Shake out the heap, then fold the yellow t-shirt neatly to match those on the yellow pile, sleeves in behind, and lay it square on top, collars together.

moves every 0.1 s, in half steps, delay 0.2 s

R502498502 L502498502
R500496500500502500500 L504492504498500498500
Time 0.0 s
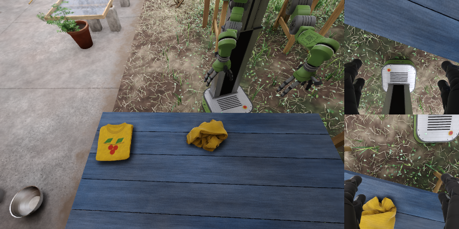C556 R555687434500600500597500526126t518426647i518574647m482574647r482426647e580652501 L653687410500600500403500474126t518574647i518426647m482426647r482574647e668640484

R498490496498504500500 L510484503492500499500
R495484492496508500500 L516472502486500498500
R494480487496512500500e497486488 L524462501481498494500e503504512
R492474483494514501500e497490492 L530450503477498492500e507504527
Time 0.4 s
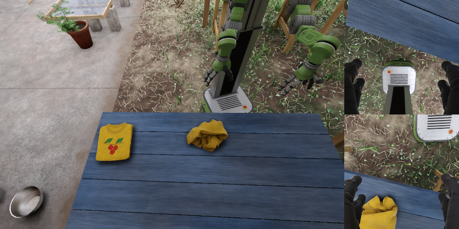C556 R554685432500600499597500522126t518426647i518574647m482574647r482426647e579651500 L655683410501600494403500474126t518574647i518426647m482426647r482574647e669640487

R492470479494516501500 L536444502473498491500
R491468477494518501500 L538442502473498491500
R491468475494518503500 L538440500473498491500
R489468475494518503500 L538440500471498489500
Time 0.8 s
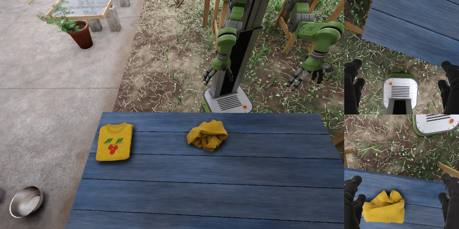C556 R552679427499600495599501510126t518426647i518574647m482574647r482426647e578648496 L662672409507597475404500473126t518574647i518426647m482426647r482574647e671642494

R489468477492518501500 L538440500471498489500
R489468477492518501500 L536440502471498491500
R491468477494518501500 L536440502471498491500
R491466477494518501500 L538440500473498489500
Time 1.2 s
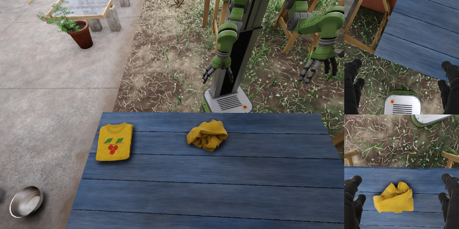C556 R549672421497599490600502496126t518426647i518574647m482574647r482426647e576645491 L671658408514588454404501471126t518574647i518426647m482426647r482574647e673644501

R489468477492518501500 L538440500473498489500
R489470477492518501500 L538442500471498491500
R491468477492518501500 L538442500471498491500
R491466477494518503500 L538440500471498489500
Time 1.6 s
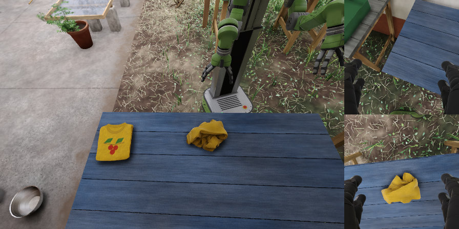C556 R547666415495599486598502482126t518426647i518574647m482574647r482426647e574642486 L679645407521575437405501470126t518574647i518426647m482426647r482574647e674647506

R489468477494518503500 L538442500471498489500
R489468477492516501500 L538442500471498491500
R489468477492516501500 L538442500471498491500
R491468477494518501500 L538442500471498491500
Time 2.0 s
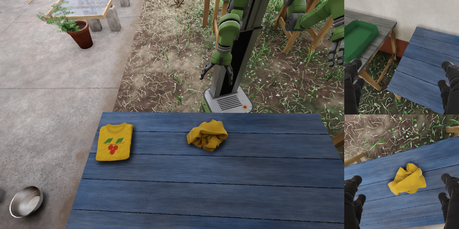C556 R544659409492598482595502469126t518426647i518574647m482574647r482426647e572639481 L687631406526557422405501468126t518574647i518426647m482426647r482574647e676650509

R491468477494518501500 L536442500471498491500
R492470479492518501500 L536446500471498491500
R492472481494516503500 L532450500475498491500
R492478485496512502500 L524460501479498492500
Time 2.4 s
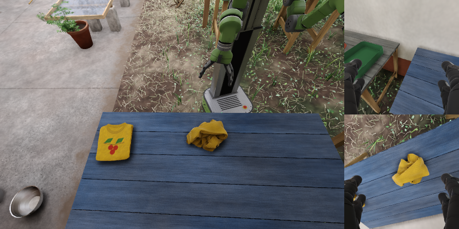C556 R542652404489597479590500456126t518426647i518574647m482574647r482426647e571635476 L696618405531538413406500467126t518574647i518426647m482426647r482574647e677653511

R495484490496508500500 L518472502485498496500
R498490496 L512484503492498497500
L504494502496500498500
hold
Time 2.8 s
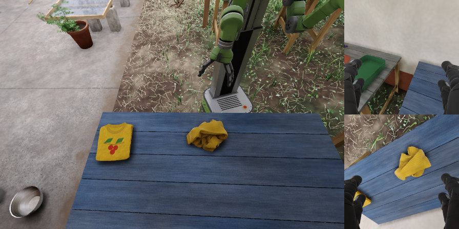C556 R540649401487597478587500450126t518426647i518574647m482574647r482426647e570633473 L700611405533526409406500466126t518574647i518426647m482426647r482574647e678654511

L500498504
hold
hold
R502498504 L502500504
R503496506
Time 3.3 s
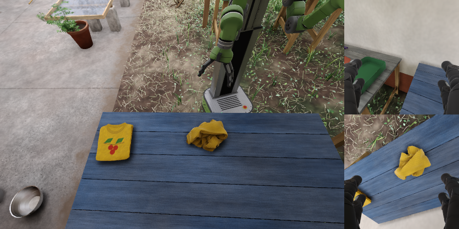C556 R540649401487597478587500450126t518426647i518574647m482574647r482426647e570633473 L700611405533526409406500466126t518574647i518426647m482426647r482574647e678654511

hold
L502498504
hold
hold
B501499499
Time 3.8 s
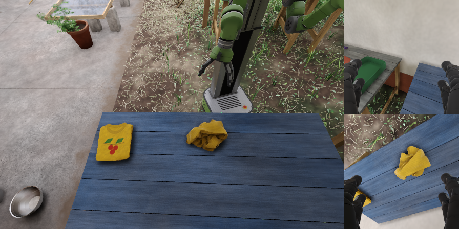C556 R541649401487597478587500450126t518426647i518574647m482574647r482426647e570633474 L700611405533526409406500466126t518574647i518426647m482426647r482574647e678654511

B504494496
B509485489
B516475482
B522466476
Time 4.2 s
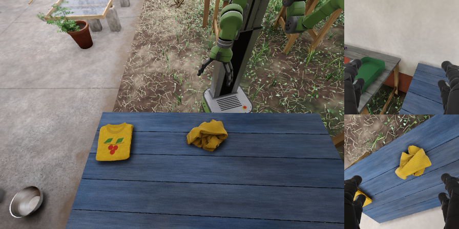C556 R537648401486596478586500449126t518426647i518574647m482574647r482426647e567633472 L697611402531525408405499468126t518574647i518426647m482426647r482574647e676654508

B526457470
B529451465
B532447463
B533446461
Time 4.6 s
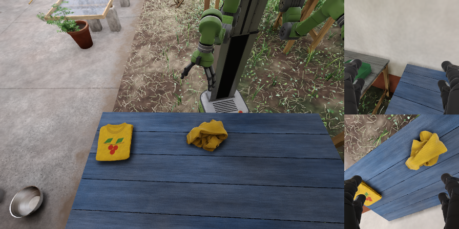C556 R510649393485597479581500441126t518426647i518574647m482574647r482426647e546633462 L669611380523526406403500476126t518574647i518426647m482426647r482574647e658654488

B532445461
B531447462
R503496506 B530450465
B527456468
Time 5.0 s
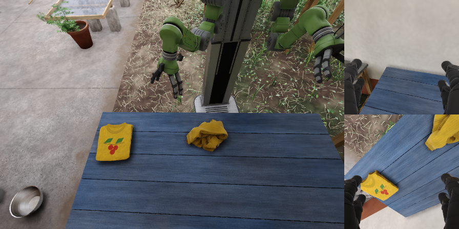C556 R473649388483597481574500432126t518426647i518574647m482574647r482426647e518633453 L629611356512526404401500488126t518574647i518426647m482426647r482574647e631654466

B523463473
B518472479
B512481487
B505491494
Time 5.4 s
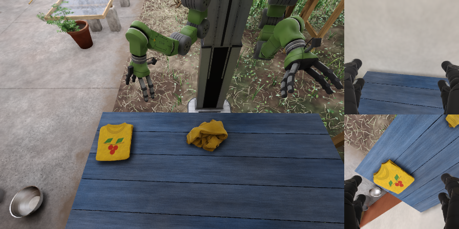C556 R446649387482597483568500426126t518426647i518574647m482574647r482426647e497633448 L598611342504526403400500496126t518574647i518426647m482426647r482574647e612654451

hold
hold
hold
hold
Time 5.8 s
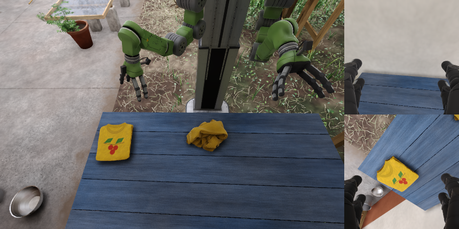C556 R444648388481597483567500426126t518426647i518574647m482574647r482426647e494633448 L597611342503525403400500497126t518574647i518426647m482426647r482574647e609654450

hold
hold
hold
hold
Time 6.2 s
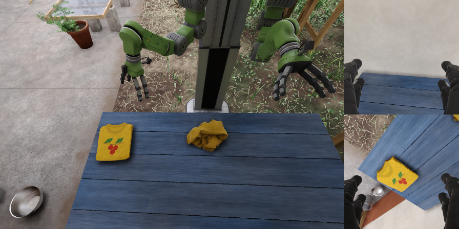C556 R443649387481597483567500426126t518426647i518574647m482574647r482426647e494633447 L596611341503526403400500497126t518574647i518426647m482426647r482574647e609654449

hold
R517500504500496500500 L505506508502500500500
R527508503502492500500 L501514512508500499500
R540514502504490498500 L496524517512502501500
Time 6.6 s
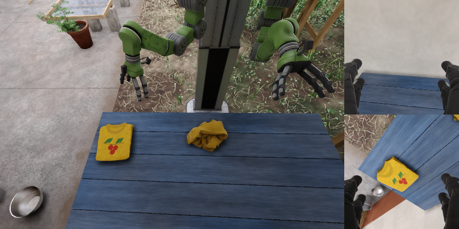C556 R444649388481597483568500426126t518426647i518574647m482574647r482426647e495633448 L596612342503526404400500497126t518574647i518426647m482426647r482574647e609654450

R553520504506486497500 L494532521514502500500
R565524507506482497500 L497538527518502500500
R573526508506478497500 L498542532522502500500
R577528506508478495500 L498546532524502499500
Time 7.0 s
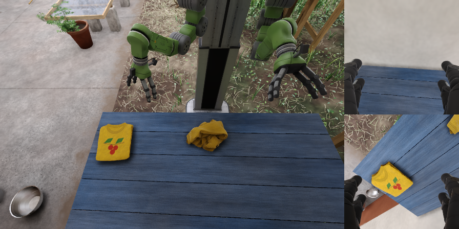C556 R455653388484598484575502434126t518426647i518574647m482574647r482426647e501635452 L595619346502537407400501498126t518574647i518426647m482426647r482574647e609654453

R577528506508478495500 L497546530522504502500
R577530504506478495500 L495546531522504502500
R577530504506478495500 L495546531524502499500
R575530506508478497500 L493546531524502499500
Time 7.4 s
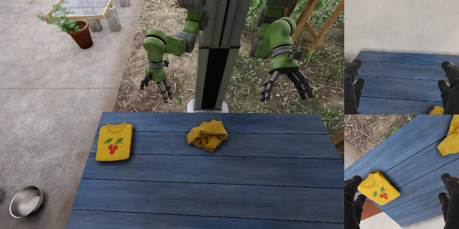C556 R472660389489599487585503448126t518426647i518574647m482574647r482426647e508638457 L594630353499552415400500501126t518574647i518426647m482426647r482574647e610653456

R575528506508478497500 L495546531522502500500
R575526506508480495500 L495546531522502500500
R571524506506480495500 L493546531522502500500
R547516505504486496500 L493546531522504500500
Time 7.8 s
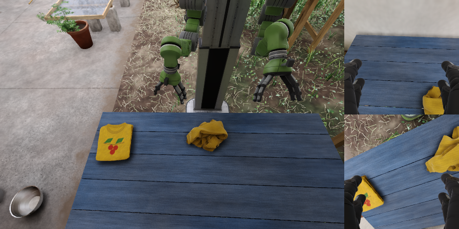C556 R489666390493599491593503463126t518426647i518574647m482574647r482426647e512640461 L592641360499566425400501503126t518574647i518426647m482426647r482574647e611653460

L495544527522504500500
L498526516514502500500
hold
L500500504
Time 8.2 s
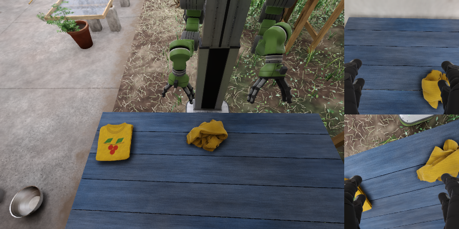C556 R495669390495600493595502468126t518426647i518574647m482574647r482426647e513640463 L591650365497576435400501505126t518574647i518426647m482426647r482574647e612652461

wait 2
L500498502
hold
L498498502
L498498502
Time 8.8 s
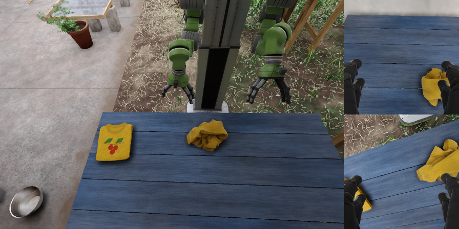C556 R495669390495600492595502468126t518426647i518574647m482574647r482426647e513640463 L591650365497576435400501505126t518574647i518426647m482426647r482574647e612652461

hold
hold
L495508507504500500500t500497500i500503500m500503500r500497500
L487520509508500499500t500492500i500509500m500509500r500491500
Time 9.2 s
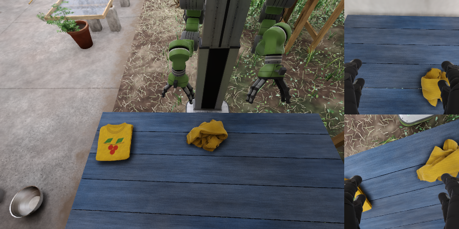C556 R495669390495600493595502468126t518426647i518574647m482574647r482426647e513640463 L591650365497576435400501505126t518574647i518426647m482426647r482574647e612652461

L479532514512500501500t500488500i500512500m500512500r500488500
L472542519514500500500t500489500i500511500m500511500r500489500
L466554522518500500500t500492500i500511500m500511500r500489500
L462560524522500500500t500494500i500511500m500511500r500489500
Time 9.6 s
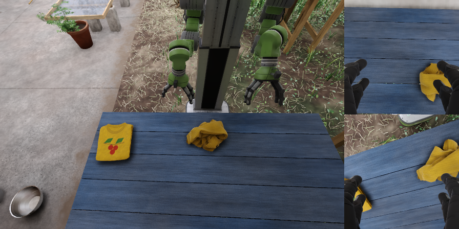C556 R495669390495600493595502468126t518426647i518574647m482574647r482426647e513640463 L586657368497581442400500505109t518562647i518438647m482438647r482562647e611652462

L459562527522500500500t500495500i500511500m500511500r500489500
L459562527522500500500t500495500i500511500m500511500r500489500
L461564526522500500500t500493500i500511500m500511500r500489500
L461564526522500500500t500492500i500511500m500511500r500489500
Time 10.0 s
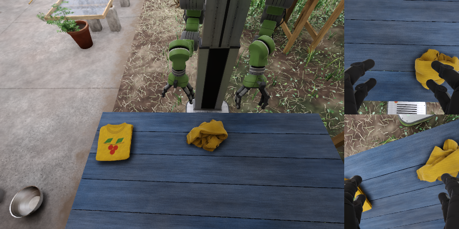C556 R495669390495600493595502468126t518426647i518574647m482574647r482426647e513640463 L578671374499590456400501505089t518555647i518450647m482450647r482550647e610652460

L459562527522500502500t500491500i500510500m500510500r500490500
L459562527522500502500t500491500i500505500m500505500r500495500
L461564526522500500500t500491500i500504500m500504500r500496500
L461564526520500500500t500492500
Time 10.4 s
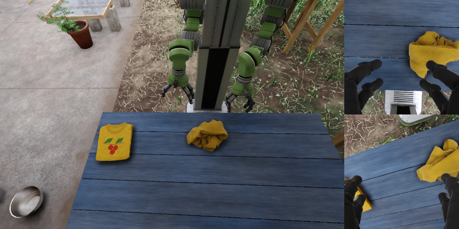C556 R495669390495600492595502468126t518426647i518574647m482574647r482426647e513640463 L568685379499596472400500504068t518545647i518461647m482461647r482539647e607654458

L459562527518500500500t500499499i500507499m500507499r500493499
L459562527516502500500t500491499i500518497m500518497r500482497
L461562526516502502500t500498500i500502500m500502500r500498500
L461562526514500502500i500495500m500495500r500505500
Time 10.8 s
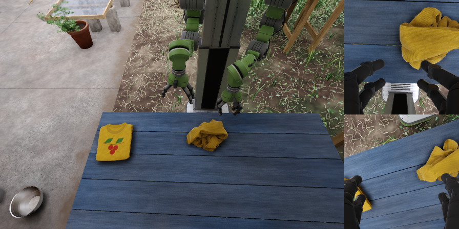C556 R495669390495600492595502468126t518426647i518574647m482574647r482426647e513640463 L559700385500599487400501505054t518539646i518468646m482468646r482532646e603656454

L464556524512500501500i500490501m500490501r500510501
L470548521512500501500
L478536517508500501500
L485524512506500501500
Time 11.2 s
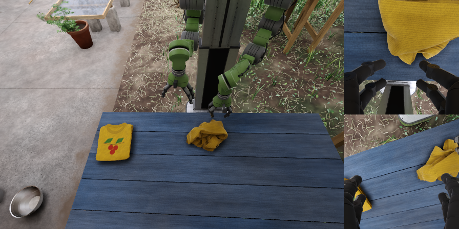C556 R495669390495600492595502468126t518426647i518574647m482574647r482426647e513640463 L551713391500600497400500505056t518536647i518464646m482464646r482536646e600658452

L493510507
hold
hold
hold
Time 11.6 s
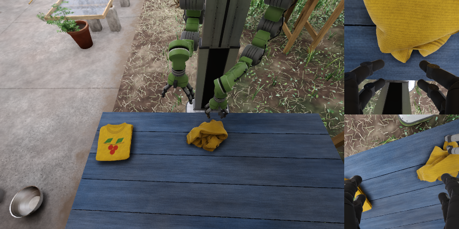C556 R495669390495600493595502468126t518426647i518574647m482574647r482426647e513640463 L549716392500600500400500505057t518536647i518464646m482464646r482536646e599659451

hold
L502504500
L502512500
L502520502
L500524502
L500530502
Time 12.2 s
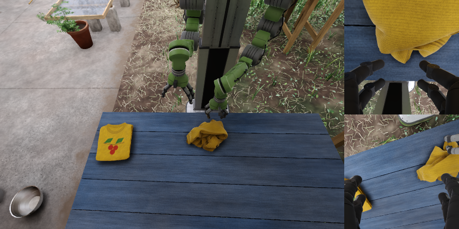C556 R495669390495600493595502468126t518426647i518574647m482574647r482426647e513640463 L549718392500600500400500505057t518536647i518464646m482464646r482536646e599660451

L502534502
L500536502
L500534502
L502532502
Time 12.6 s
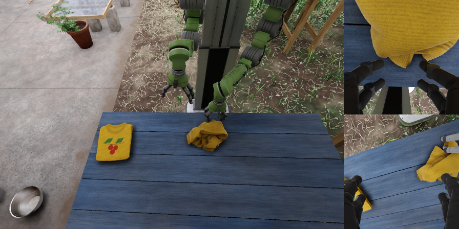C556 R495669390495600492595502468126t518426647i518574647m482574647r482426647e513640463 L549725392500600500400500505057t518536647i518464646m482464646r482536646e598661451

L502526502
L500520502
L500514502
L502506502
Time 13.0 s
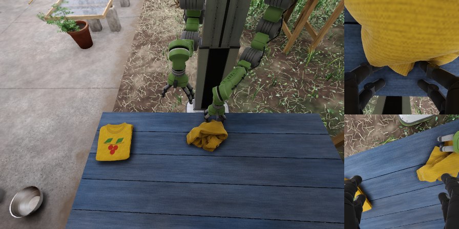C556 R495669390495600493595502468126t518426647i518574647m482574647r482426647e513640463 L549732392500600500400500505057t518536647i518464646m482464646r482536646e598663451

hold
hold
L502502502t500497500i500503501m500503501r500498501
Lt500495500i500505501m500505501r500495501
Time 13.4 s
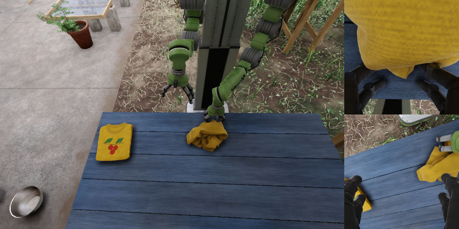C556 R495669391495600492595502468126t518426647i518574647m482574647r482426647e513640462 L548733392500600500400500505057t518536647i518464646m482464646r482536646e598663450

hold
Lt500495500i500505500m500505500r500495500
Lt500495500i500506500m500506500r500494500
Lt500495500
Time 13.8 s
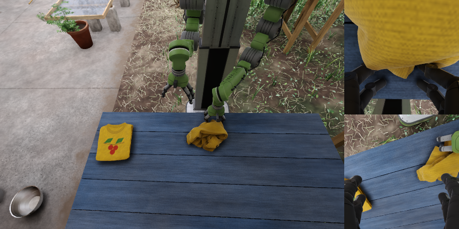C556 R495669390495600493595502468126t518426647i518574647m482574647r482426647e513640463 L548733392500600500400500505050t518532647i518466647m482466647r482534647e598663450

Lt500494500i500505500m500505500r500495500
Lt500494500i500506500m500506500r500494500
Lt500494500i500506500m500506500r500494500
Lt500494500i500506500m500506500r500494500
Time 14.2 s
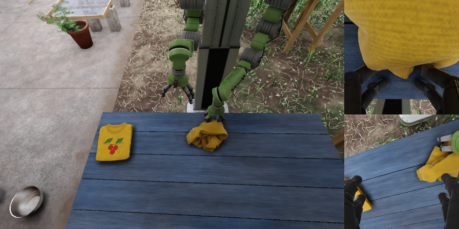C556 R495669390495600492595502468126t518426647i518574647m482574647r482426647e513640463 L548733392500600500400500505040t518526647i518470647m482470647r482530647e598663450

Lt500494500i500506500m500506500r500494500
Lt500494500i500506500m500506500r500494500
Lt500494500i500506500m500506500r500494500
Lt500494500i500506500m500506500r500494500
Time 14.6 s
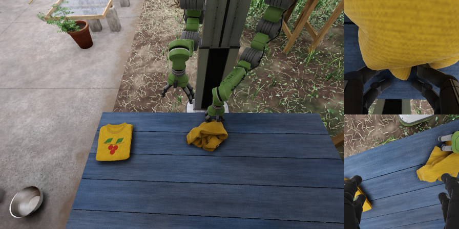C556 R495669390495600492595502468126t518426647i518574647m482574647r482426647e513640463 L548733392500600500400500505027t518518647i518475647m482476647r482524647e598663450

Lt500494500i500506500m500506500r500494500
Lt500494500i500506500m500506500r500494500
Lt500494500i500506500m500506500r500494500
Lt500494500i500506500m500506500r500494500
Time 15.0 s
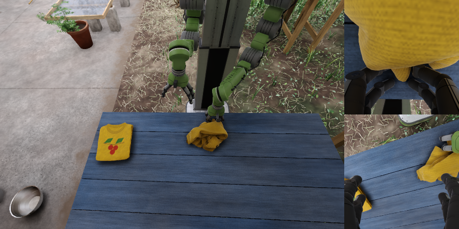C556 R495669390495600492595502468126t518426647i518574647m482574647r482426647e513640463 L548733392500600500400500505015t518511647i518480647m482482647r482518647e598663450

Lt500494500i500506500m500506500r500494500
Lt500494500i500506500m500506500r500494500
Lt500495500i500506500m500506500r500494500
Li500506500m500506500r500494500
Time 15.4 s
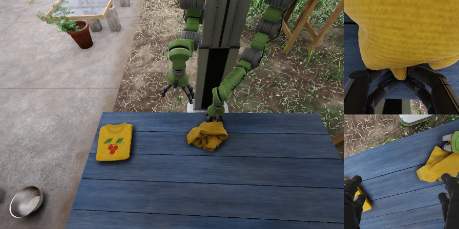C556 R495669390495600492595502468126t518426647i518574647m482574647r482426647e513640463 L548733392500600500400500505004t518505647i518485647m482488647r482512647e598663450

Lt500497499i500507499m500506499r500494499
Li500508499m500506500r500494500
Li500508499m500507499r500493499
Lt500493497i500510496m500508496r500492496
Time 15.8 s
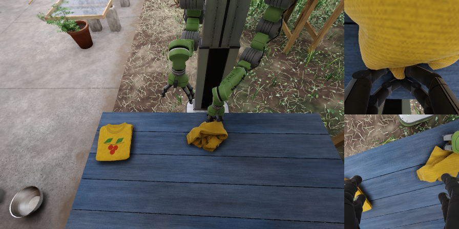C556 R495669390495600492595502468126t518426647i518574647m482574647r482426647e513640462 L549732392500600500400500505000t518503648i518486648m482494648r482507648e598663451

Lt500483490i500525487m500523486r500477486
Lt500474483i500537477m500535475r500465475
Lt500472481i500541474m500538473r500462473
L502498504500500500500
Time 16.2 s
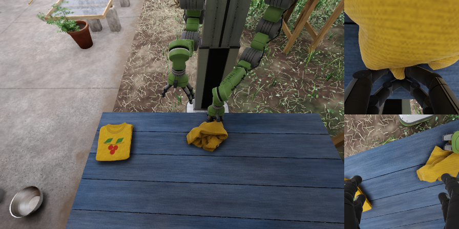C556 R495669390495600492595502468126t518426647i518574647m482574647r482426647e513640462 L548733392500600500400500505000t518502647i518487647m482495647r482505647e598663450

L502490504498500500500
L500474502496500500500
L502460502494500501500
L502448502494500501500
L502440502492500501500
